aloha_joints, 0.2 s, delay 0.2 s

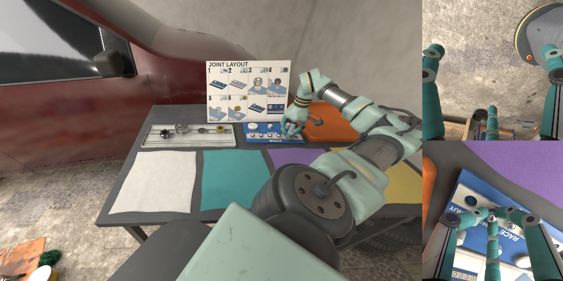R joints 100 117 -93 89 -135 118 72, 133 -714 35, 0 0 -100, 77 64 0, 14, tips 0 -16 147, 13 7 147, -13 8 147. L joints -14 113 25 123 -98 104 -83, 336 391 171, 0 0 -100, 0 -100 0, 142, tips 0 82 147, 71 -41 147, -71 -41 147. Torso joints 245. Base. Head -52 42. Camera 74 -67 488, 46 -58 -67, -79 -62 0
[-0.237, 1.973, 0.433, 2.141, -1.717, 1.813, -1.449, 1.00, 0.000, 0.082, 0.147, 0.071, -0.041, 0.147, -0.071, -0.041, 0.147, 1.744, 2.043, -1.615, 1.553, -2.352, 2.067, 1.255, 0.10, 0.000, -0.016, 0.147, 0.013, 0.007, 0.147, -0.013, 0.008, 0.147, 0.245, 0.000, 0.000, 0.000, -0.906, 0.733]

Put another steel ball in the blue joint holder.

[-0.237, 1.973, 0.433, 2.141, -1.717, 1.813, -1.449, 1.00, 0.000, 0.082, 0.147, 0.071, -0.041, 0.147, -0.071, -0.041, 0.147, 1.744, 2.043, -1.615, 1.553, -2.352, 2.068, 1.255, 0.17, 0.000, -0.021, 0.147, 0.018, 0.010, 0.147, -0.019, 0.011, 0.147, 0.245, 0.000, 0.000, 0.000, -0.906, 0.733]
